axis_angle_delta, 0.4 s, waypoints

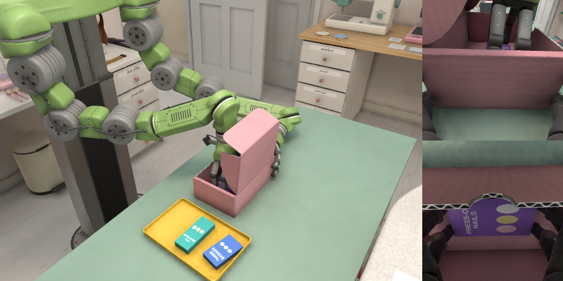R 554 65 821, 12 0 -99, -1 100 0, 100, tips 18 -59 147, 18 58 147, -18 57 147, -18 -59 147. L 568 163 837, 0 -98 -17, -100 0 1, 126, tips 19 80 140, 18 -78 141, -18 -77 143, -18 80 141. Base. Camera 1004 -590 1517, -52 64 -57, 79 61 -3

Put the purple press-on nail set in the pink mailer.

right position: 0.0 0.0 0.0; gripper: 10.6; thumb: 0.0 -0.3 0.0; index: 0.0 0.3 0.0; middle: 0.0 0.3 0.0; ring: 0.0 -0.4 0.0
left position: 0.0 0.0 0.0; rotation: 0.77 -0.62 -0.16 0.3; thumb: 0.0 -1.0 0.4; index: 0.0 2.2 0.7; middle: 0.0 4.1 0.8; ring: 0.0 -4.9 0.9
base: 0.0 0.0 0.0
